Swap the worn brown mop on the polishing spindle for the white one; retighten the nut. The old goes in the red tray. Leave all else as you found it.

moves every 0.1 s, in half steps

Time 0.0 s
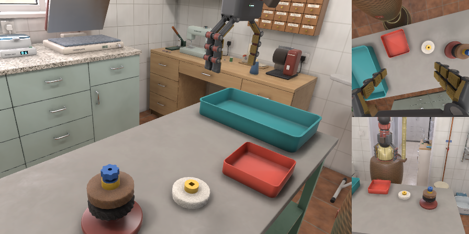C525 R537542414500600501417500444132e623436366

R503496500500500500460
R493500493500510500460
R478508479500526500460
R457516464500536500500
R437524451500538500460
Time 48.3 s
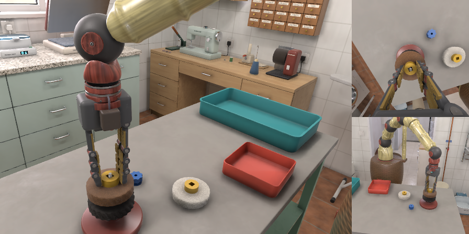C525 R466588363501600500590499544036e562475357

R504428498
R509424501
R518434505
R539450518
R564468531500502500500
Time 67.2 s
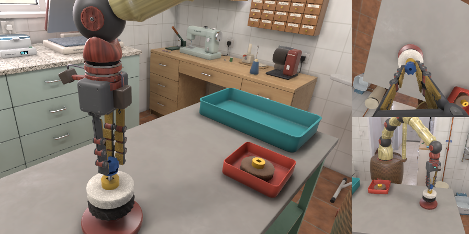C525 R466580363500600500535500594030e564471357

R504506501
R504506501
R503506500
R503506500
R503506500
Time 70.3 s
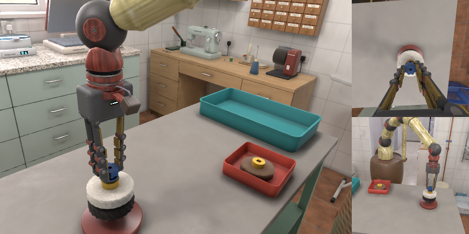C525 R467584364499600500421500438030e564472357

R504500498501608498500
R504500498500608500500
R504500498501608498500
R504500498501608498500
R504500498500608500500
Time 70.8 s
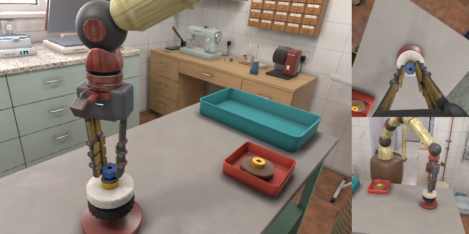C525 R467584363499600501406499533030e564473357

R504500498498608499500
R504500498500608497500
R503500500501608498500
R503500500500602500500
R503500500498564499500
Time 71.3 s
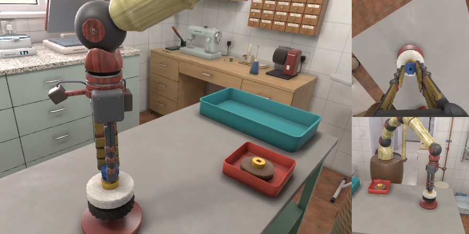C525 R467584363500600501475499597030e563473357

R503500500498524499500
hold
hold
R503500500500500500514
hold
hold
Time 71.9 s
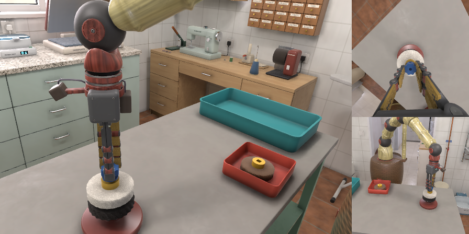C525 R467584363500600501485499599031e563473357

hold
hold
hold
R506494499500492500500
R504494498499454502500
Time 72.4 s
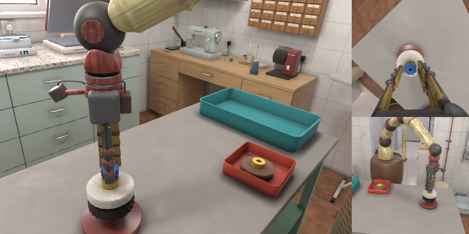C525 R467585363500600500479500598045e563473357

R503494500499414502500
R503494500500394500500
R504494501500390500500
R503494500499390502500
R504494501499390502500
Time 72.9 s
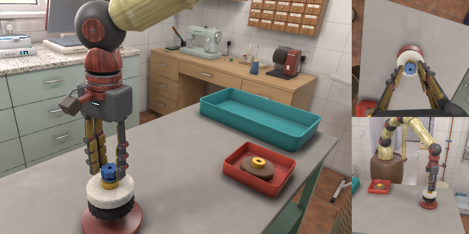C525 R466584363500600500407500537045e564473357

R504494501500390500500
R503496500500390500500
R504496498500390500500
R504496498500390500500
R503496500499390502500
